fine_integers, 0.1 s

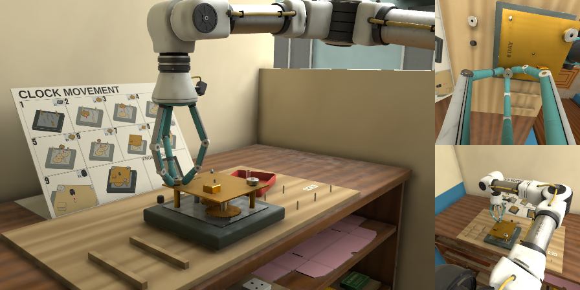R 601 57 101, 0 0 -100, -92 39 0, 17, tips 0 -15 198, 14 8 199, -13 7 199. Base. Camera 31 577 320, 65 -73 -20, -75 -67 0
60087,5676,10056,17339,-26187,-33,1718,0,-1459,19818,1395,773,19911,-1280,665,19912,0,0,0

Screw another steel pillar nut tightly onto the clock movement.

59995,5654,10132,7875,-30413,86,1909,0,802,18968,-1694,-986,18433,1792,-949,18447,-5,-11,-1
